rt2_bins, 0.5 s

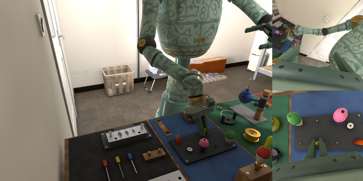R 514 -261 851, 44 5 -90, 12 -99 0, 11. L 391 72 1172, -36 -91 -20, -87 25 42, 110. Base. Camera 918 -727 1337, -82 34 -47, 40 92 -1

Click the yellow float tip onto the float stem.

0 127 128 143 128 128 128 255 128 128 128 128 128 128 0 128 128 128
